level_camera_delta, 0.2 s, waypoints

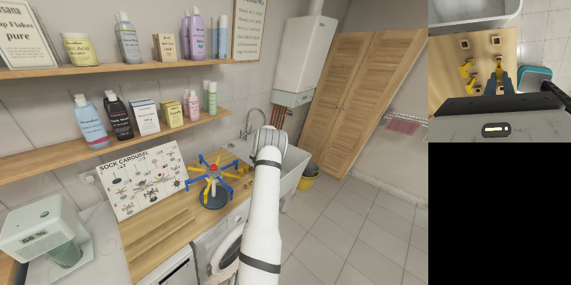R 270 658 735, 0 100 0, 61 0 -80, 13. Base. Camera 1658, 0 52 85, 100 0 0

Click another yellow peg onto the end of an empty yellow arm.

R481459481500510499487 B500500500
